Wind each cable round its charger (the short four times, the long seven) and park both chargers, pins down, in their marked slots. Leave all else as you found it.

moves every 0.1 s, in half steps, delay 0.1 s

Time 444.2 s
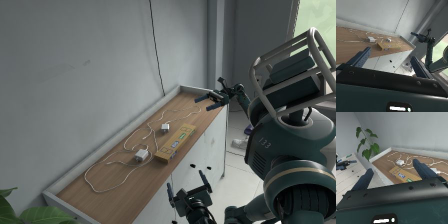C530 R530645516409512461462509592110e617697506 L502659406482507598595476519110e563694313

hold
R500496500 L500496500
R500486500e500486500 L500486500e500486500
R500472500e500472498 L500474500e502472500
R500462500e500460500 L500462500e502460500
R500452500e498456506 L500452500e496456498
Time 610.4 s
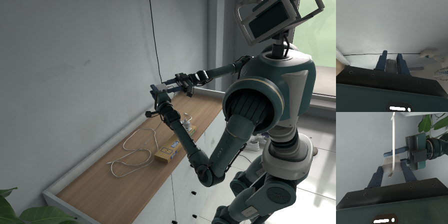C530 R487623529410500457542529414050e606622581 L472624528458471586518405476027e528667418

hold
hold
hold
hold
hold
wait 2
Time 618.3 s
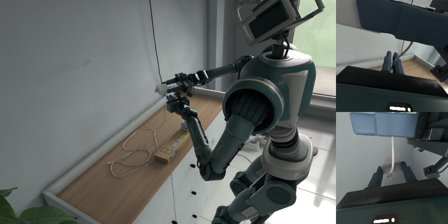C530 R487623529410500457542529414050e606621581 L491646545456500590590505544006e531667424

R500500500475500489500 L453506485491500519500
R500500500467498484500 L443508477482500537500
R500498500457498480500 L442508469475500552500
R502498500434500468500 L443506457477500545500e431462446
R500498500413500457500 L447500449482500535500
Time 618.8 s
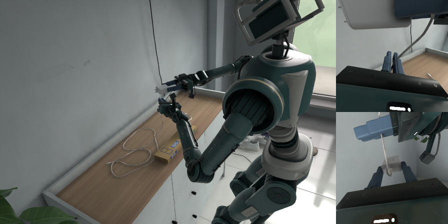C530 R487623529410499456544495410050e606621581 L478648539456500590583537541007e519662418

R500498500405500451500 L458478460482500537500e435452454
R502500502401500452500 L465462480478500543500e426438470
R502500502399500450500 L469458490480500541500e431432480
R502500500399498450500 L471464490484500535500e443438483
R500498500399500450500 L475470485486500529500
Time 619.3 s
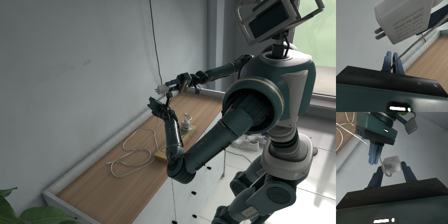C530 R487623529410499456517407466050e605618582 L466640531456499590561573530007e498645406

R500500500399500450500 L479472483487500523500e465450480
R502500498399500450500 L485484491496500506500e477466489
R500498502403502451500 L492500498505500490500
R502502498422504460500e498498500 L498512500509500481500
R502500498444506471500e494472506 L502514500511500479500
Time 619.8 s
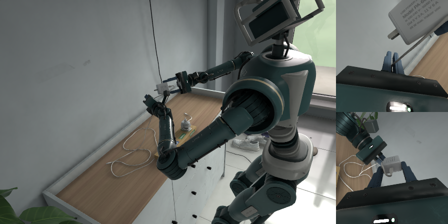C530 R486623529410500457478414547050e605616583 L463637528456500590558576529006e493638404

R500500500455506477500e490458509 L504516498511502477500
R500498502457506478500 L504516498511502477500
R500500500453506477500 L508522500514500469500
R500500500442504473500 L520538503523500451500
R500498500434502472500 L534548500529500442500
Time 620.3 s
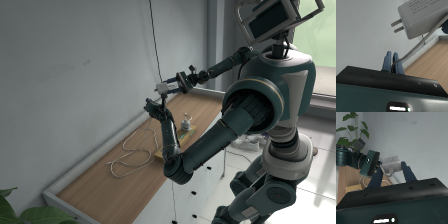C530 R486623529408502462466451580050e603609584 L465642528456500590575554537006e498645404

R502500500432502472500 L548552495525500450500
R502500500432502472500 L556546493514500471500
R500498500426498470500 L558538495500500500500
R500498500418496467500 L546524501486500529500
R500500500412494463500 L525516513475498552500
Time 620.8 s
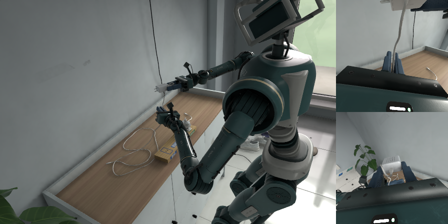C530 R487623529409502459462531587050e605618582 L480655528456500590585534541006e516660404

R500500498408494461500 L507510520471498560500
R500498498408496459500 L503510522477500549500
R500498500405498455500 L503506522486500531500
R500498500401500452500 L507500522496500506500
R500498500401500450500 L505494520504500492500
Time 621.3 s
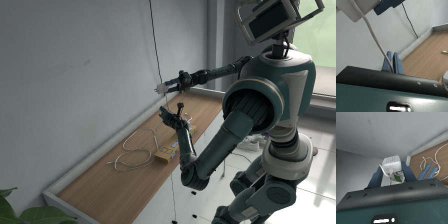C530 R487623529410500456488597523050e606622581 L481656533456500590567567533007e512658409

R500498500399500450500 L505492514505500490500
R500498502399500450500 L502490506
R500500500399500450500 L502488502
R500500500399500450500 L500488500500502498500
R500500500399500450500 L500490500
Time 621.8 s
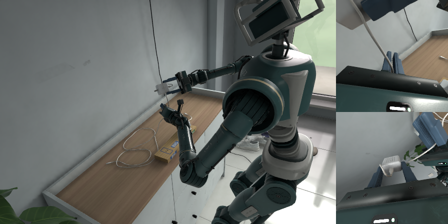C530 R487623529410500456528576442050e606621581 L482654535456500590570563534007e512658411

R500500500399500452500 L500488500500500500500
R500498500399500452500 L502488500e500500502
R500498498399500450500 L500488500
R500500498399500450500 L500488500
R500500500401500450500 L500488500
